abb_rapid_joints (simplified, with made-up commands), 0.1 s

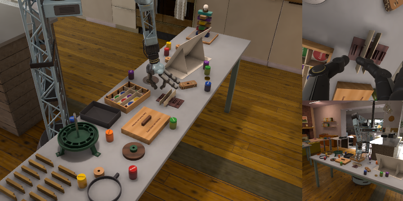R joints 41 75 16 105 56 -16 -66, 596 -268 91, 15 -8 -98, 87 -46 17, 16, tips 0 -21 176, 30 125 157, 0 19 178, -30 125 157. Torso joints 860. Base. Camera 184 -1881 1194, 18 79 -59, 98 -21 1
MoveAbsJ [40.7,75.1,15.6,104.5,55.8,-16.0,-65.7], v10, fine, tool0;
g_MoveTo 16.0;
Set_thumb [0.0,-20.7,176.1];
Set_index [30.3,124.6,157.0];
Set_middle [0.0,18.6,178.0];
Set_ring [-30.3,124.7,157.0];
Set_torso [860.5];
Set_base [0.0,0.0,0.0];

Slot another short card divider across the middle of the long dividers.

MoveAbsJ [34.6,75.8,10.9,98.9,68.9,-12.9,-62.8], v300, fine, tool0;
Set_thumb [0.0,-21.2,176.0];
Set_index [30.3,124.2,157.1];
Set_middle [0.0,18.5,177.4];
Set_ring [-30.3,124.2,157.5];
Set_base [0.1,0.0,0.0];
